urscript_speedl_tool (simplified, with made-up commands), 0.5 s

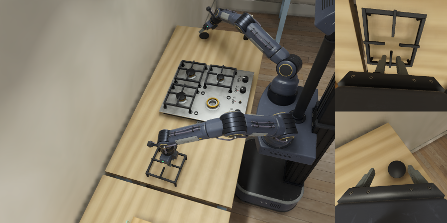R 124 1260 1680, -46 77 45, 71 0 71, 91. L -135 1263 628, 0 100 0, 38 0 93, 26. Base. Camera 2180, -9 80 60, 99 12 0

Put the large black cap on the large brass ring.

right: speedl(in_tool([-0.007, 0.042, 0.070, -0.08, 0.07, 0.10]), a=5)
right: rq_move(44)
left: speedl(in_tool([0.000, 0.001, 0.000, 0.00, 0.00, 0.00]), a=5)
left: rq_move(194)
set_base([0.000, 0.000, 0.000])
